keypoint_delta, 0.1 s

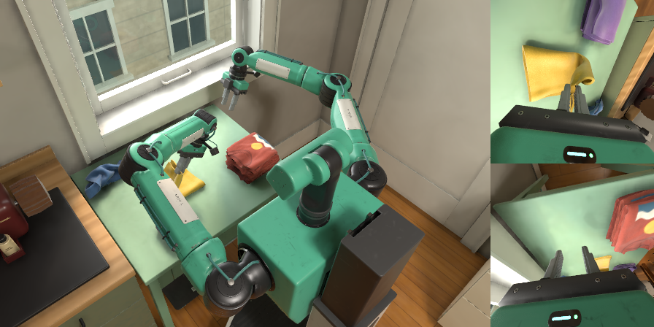R -63 998 1234, -29 92 -25, 65 0 -76, 39. L -234 1068 937, -46 80 -40, -59 -61 -53, 9. Base. Camera 1912, 0 74 67, 100 -1 0

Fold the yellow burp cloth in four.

R500501500500499500500499500 L521525519491486493483484486 B500500500
